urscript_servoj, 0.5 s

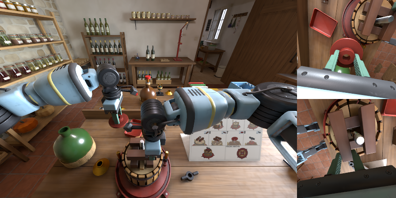R joints 117 17 -97 112 -85 83 4, 376 -13 232, 0 0 -100, 100 0 0, 29. L joints 115 32 -86 95 95 -97 -26, 503 143 301, 1 0 -100, -100 -1 -1, 41. Torso joints 461. Base. Camera 168 0 636, 83 0 -57, 0 -100 0
servoj([2.0429, 0.2902, -1.6989, 1.9540, -1.4917, 1.4427, 0.0761]) # right
rq_move(188) # right
servoj([2.0110, 0.5587, -1.4956, 1.6664, 1.6593, -1.6865, -0.4460]) # left
rq_move(161) # left
set_torso([0.461])
set_base([0.000, 0.000, 0.0000])

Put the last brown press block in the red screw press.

servoj([2.0139, 0.2855, -1.7230, 1.9446, -1.5274, 1.4238, 0.0739]) # right
rq_move(153) # right
servoj([2.0129, 0.5588, -1.4942, 1.6671, 1.6610, -1.6886, -0.4452]) # left
rq_move(184) # left
set_base([0.000, 0.000, -0.0002])
